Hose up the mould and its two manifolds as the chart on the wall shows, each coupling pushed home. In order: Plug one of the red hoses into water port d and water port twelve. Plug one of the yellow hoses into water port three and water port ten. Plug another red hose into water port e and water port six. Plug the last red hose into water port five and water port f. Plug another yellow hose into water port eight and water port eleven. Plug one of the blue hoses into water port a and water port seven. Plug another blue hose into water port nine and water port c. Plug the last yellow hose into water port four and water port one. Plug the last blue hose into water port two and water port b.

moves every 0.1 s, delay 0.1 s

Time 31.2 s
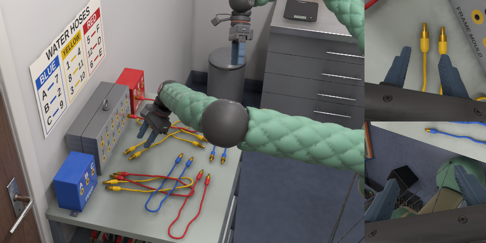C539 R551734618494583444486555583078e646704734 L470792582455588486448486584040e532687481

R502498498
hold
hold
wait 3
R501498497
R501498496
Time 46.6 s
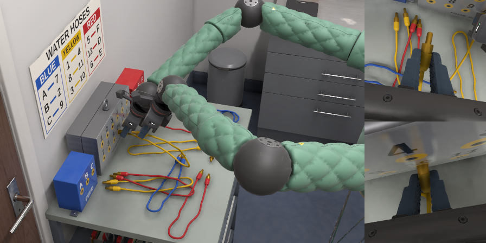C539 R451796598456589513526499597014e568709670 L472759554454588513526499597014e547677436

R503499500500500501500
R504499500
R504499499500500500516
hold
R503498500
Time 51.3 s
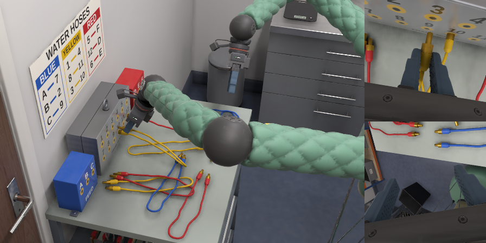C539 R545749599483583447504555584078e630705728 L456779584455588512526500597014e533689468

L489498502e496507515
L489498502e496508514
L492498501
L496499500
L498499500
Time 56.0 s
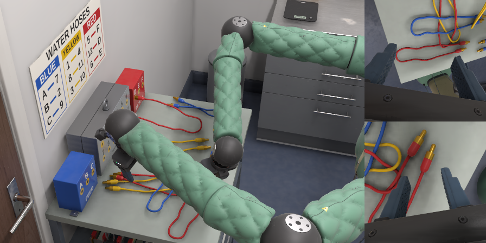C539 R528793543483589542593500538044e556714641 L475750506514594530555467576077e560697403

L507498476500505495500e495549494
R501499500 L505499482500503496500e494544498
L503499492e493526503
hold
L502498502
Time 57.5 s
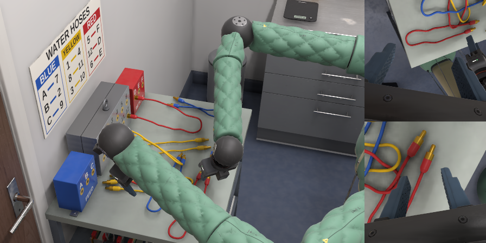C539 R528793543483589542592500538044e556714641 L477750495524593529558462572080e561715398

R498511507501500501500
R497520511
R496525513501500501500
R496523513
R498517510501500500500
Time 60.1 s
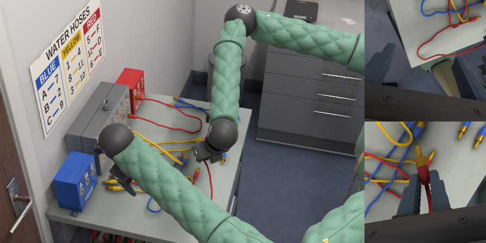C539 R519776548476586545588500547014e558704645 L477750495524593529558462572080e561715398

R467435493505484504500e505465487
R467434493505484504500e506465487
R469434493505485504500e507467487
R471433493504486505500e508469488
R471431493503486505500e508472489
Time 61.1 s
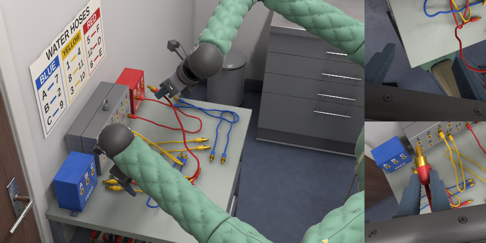C539 R486705540443574536553499585014e569666637 L477750495524593529558462572080e561715398

R488433497501493503500e507482485
R493436498501496502500e506483483
R497436499501498501500e507482481
R500440500e507484480
R501445501e506486480
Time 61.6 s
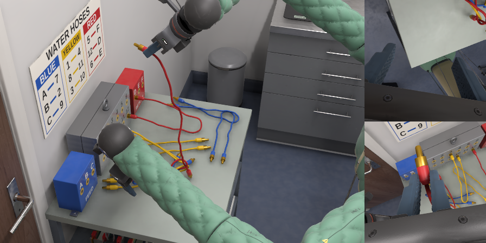C539 R481673538438571532546499589014e575652631 L477750495524593529558462572080e561715398

R502460501e503492483
R502478501e499499488
R502502502e494508494
R501522502e490514500
R501536502e487520503
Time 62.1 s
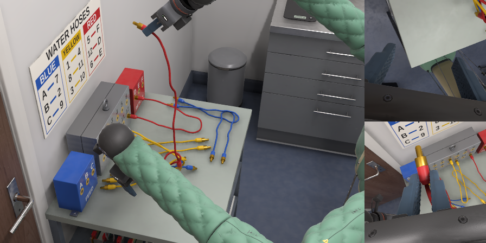C539 R481657538438571532545499589014e579646627 L477750495524593529558462572080e561715398

R502540501e486522504 L501498501499500500500
R502539500e487521502 L502500502498498499500
R502532500e489518501 L503502504496496498500
R503522501 L504507506492493495500
R502513502 L505510509489489492503
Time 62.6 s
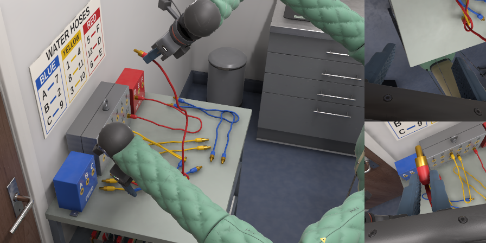C539 R481679538438571532545499589014e575654632 L478751496525593526554464576080e560715399

R502505501 L506514512487486489500
R502500501 L507516513486483486504e480498526
L507516514487482484500
L507515515488481483500
L508516516489480481500
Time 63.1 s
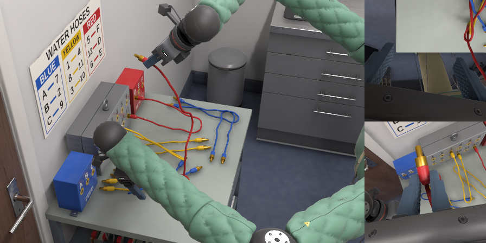C539 R481682538438571532546499589014e574656633 L480760502542590514521475595084e553713408

L508515516491481481503
L508515517493480480500
L508514518495479480500e487515519
L507514518497478479500e490518515
L507514519499478479500e492522512
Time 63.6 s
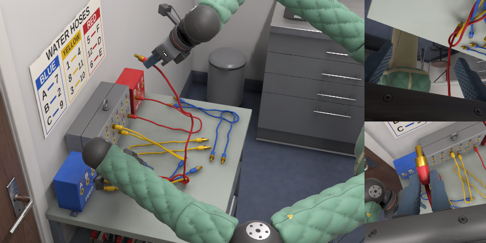C539 R481682538438571532546499589014e574656633 L484769511566572523477490597087e546718417

Re495506495 L505511517501480481500e494523508
L504509515502483484503e496522506
L503505511502488489500
L503504508501492493500
L502500505501495496500
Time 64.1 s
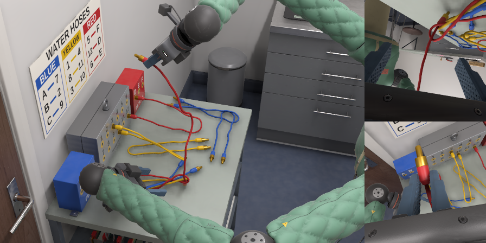C539 R481682538438571532546499589014e574655633 L485774518574551544449499586090e546726418

hold
hold
L501498500
hold
hold
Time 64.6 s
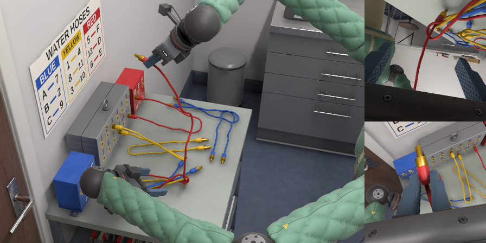C539 R481681538438571532546499589014e574655633 L485775518573548548445500584090e546728417

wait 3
R502498502 L502498501
R503498502
L502498501
R502498501
hold
L502498502500501501495
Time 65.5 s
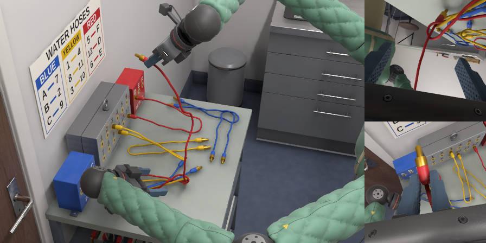C539 R481681538438571532546499589014e574655633 L486775519573548548445500584090e546728417

L502500505499503502500
L503503511497507505482
L505508520495513509500
L507512527494518512484
L508517532494521515500e478495543
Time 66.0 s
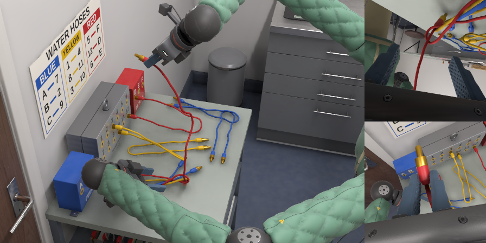C539 R481681538438571532546499589014e574655633 L486777523574555538454500589071e543727422

L509519531495520515491e482494539
L513519525496516512500
L516520518498511509496
L517520509499505505500
L517517505
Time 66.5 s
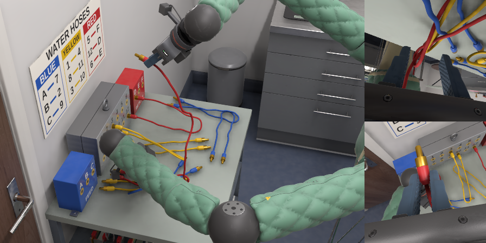C539 R481681539438571532545499589014e574655633 L492788537567573510485500599042e537724436

L513512502500500500500
L509508502500500500460
L505503502500500500460
L503499501500500500479
hold
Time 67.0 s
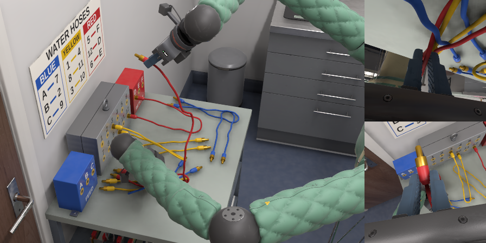C539 R481681539438571532546499589014e574655633 L497795538566575509487500599005e537727435

hold
hold
L501499501
hold
hold
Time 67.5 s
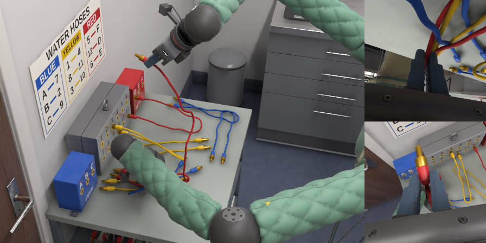C539 R481681538438571532546499589014e574655633 L497795538566574509486500599005e537727435

hold
R503494501
R504488502
R505479503
R506472504
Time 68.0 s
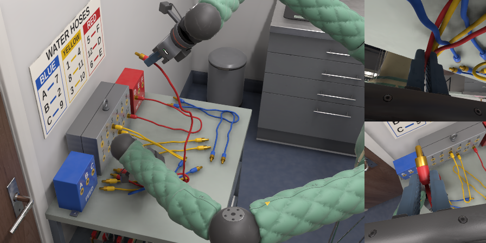C539 R481680538438571532546499589014e574654633 L497795538566574509486500599005e537727435

R507468504
R507467504e504492493
R507467504e504491492
R507467503e503493492
R506467504e503494492
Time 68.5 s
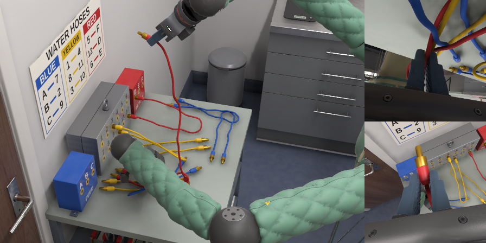C539 R484664540438571532546499589014e578647632 L497795538566574509486500599005e537727435

R506466504e504493491
R507468504e503494491
R507470504e502496491
R506476503e500498492
R504485502e498501493
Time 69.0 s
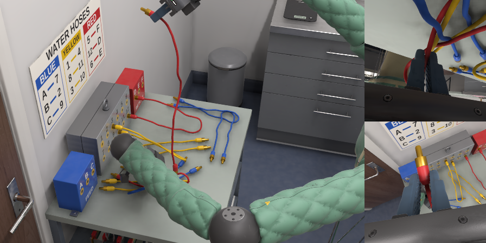C539 R487648542438571532545499589014e583641630 L497795538566574509486500599005e537727435

R502492502
hold
hold
hold
hold
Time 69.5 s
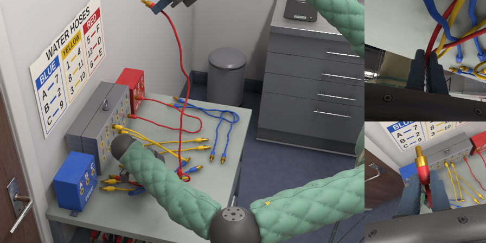C539 R487644542438571532545499589014e584640629 L497795538566574509486500599005e537727435

hold
hold
hold
hold
hold
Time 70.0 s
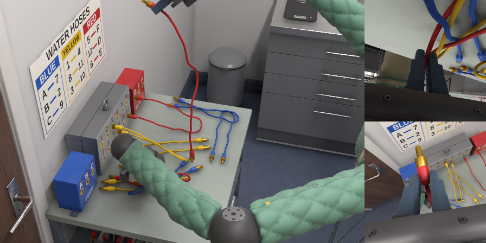C539 R487644542438571532546499589014e584640629 L497795538566574509486500599005e537727435

hold
hold
hold
hold
hold
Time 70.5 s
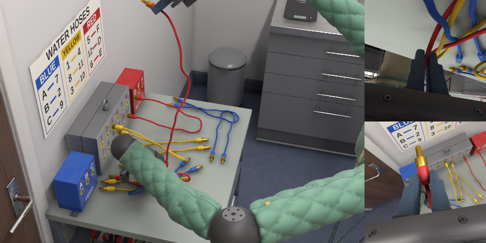C539 R487644542438571532546499589014e584640629 L497795538566574509486500599005e537727435

hold
hold
hold
hold
hold
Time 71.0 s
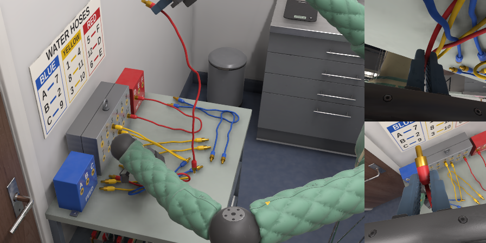C539 R487644542438571532546499589014e584640629 L497795538566574509486500599005e537727435

hold
hold
hold
hold
hold
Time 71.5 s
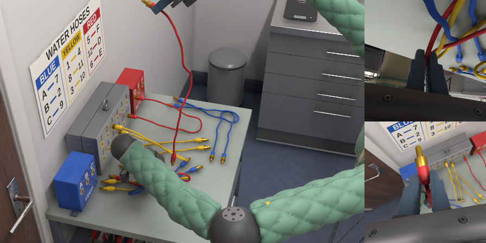C539 R487644542438571532546499589014e584640629 L497795538566574509486500599005e537727435

hold
hold
hold
hold
hold
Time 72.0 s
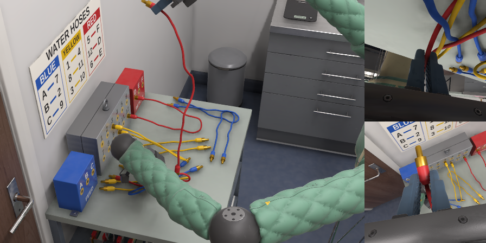C539 R487644542438571532546499589014e584640629 L497795538566574509486500599005e537727435

hold
hold
hold
hold
hold
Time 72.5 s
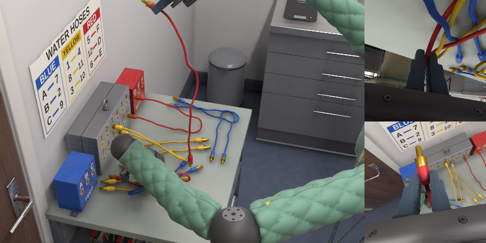C539 R487644542438571532546499589014e584640629 L497795538566574509486500599005e537727435

hold
hold
hold
hold
hold
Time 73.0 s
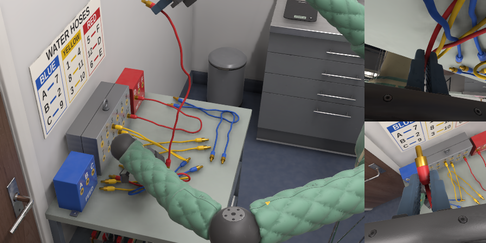C539 R487644542438571532546499589014e584640629 L497795538566574509486500599005e537727435

hold
R502499499 L501498501500500500535
R502500497
R503500494
R503501492 L501498500500500500526
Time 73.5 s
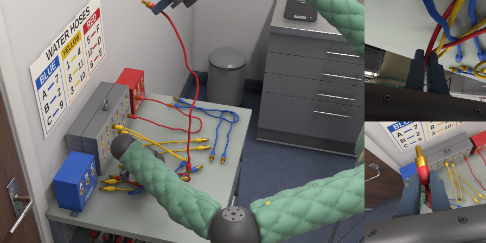C539 R487644541438571532546499589014e584640629 L497795538566574509486500599016e537727435

R503501489 L498494500
R503502488 L494490499500500500505
R504502489 L489483498500499500500
R503501490 L484478495500498499509
R503501490 L485476488500496497500
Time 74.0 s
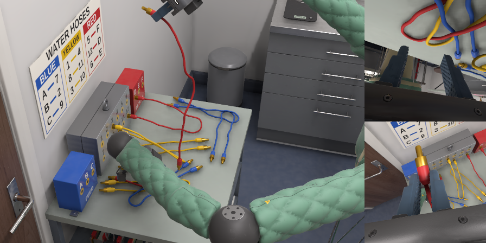C539 R488646535438571532546499589014e582640624 L494791537566574510486500599047e537726435

R503502489 L489476480501493495511
R503502488 L497479470502490493500e508502481
R503501488 L504484464503487491510e513504472
R504501489e495505486 L507486460503485489500e517508467
R504502489e495505486 L508487460504485489509e519511467
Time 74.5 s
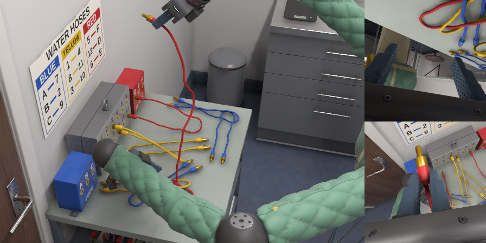C539 R488648529438571532546499589014e581641619 L490781525572566522471500596077e541724425

R503505492e493508488 L508488463504485490500e519510469
R502510494499500500500e491511490 L507490467504486490504e519510472
R502518497e490513495 L505492475504490492500e513509481
R501525500 L504494483503493495500
R501530501 L502495493
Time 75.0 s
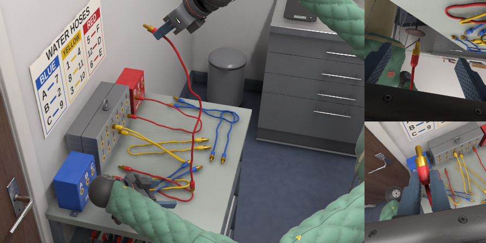C539 R489653524438571532546500589014e580642617 L493776506574551545448500585090e553727406

R502532501
R502533501e487518500
R502533501e488517499 L502499501500500500500
R503530500e488517498
R503529500e488518498 L502498500
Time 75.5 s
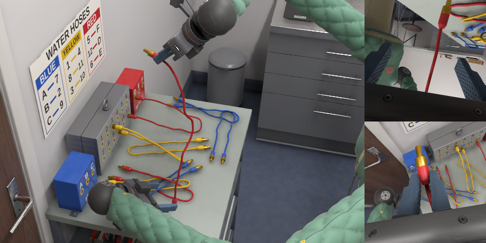C539 R489671524438571532545500589014e576648621 L493775504573549548445500584090e555727404

R502521501
R501513502
R502505501
hold
R502498501
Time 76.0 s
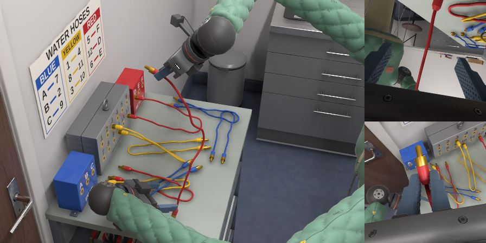C539 R489681523438571532545500589014e573652623 L493775503573549548445500584090e555727404

hold
hold
hold
hold
hold
